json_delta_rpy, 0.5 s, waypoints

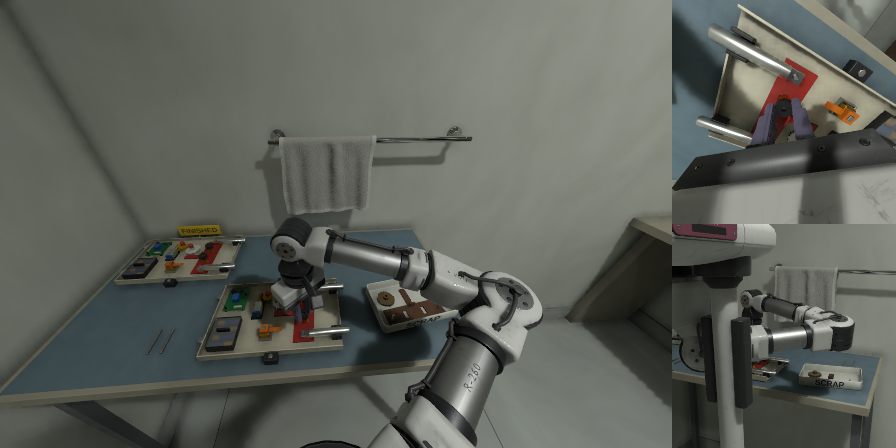R 593 54 39, 0 -1 -100, -67 74 -1, 22. Base. Camera 258 -5 520, 83 -5 -56, -6 -100 0

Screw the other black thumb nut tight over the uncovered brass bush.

{"arm": {"position": {"x": -0.9, "y": 0.0, "z": -2.0}, "rotation": {"roll": 0.1, "pitch": -0.1, "yaw": -56.6}, "grip": 0.11}, "base": {"forward": -0.1, "left": 0.1, "turn_left": 0.0}}
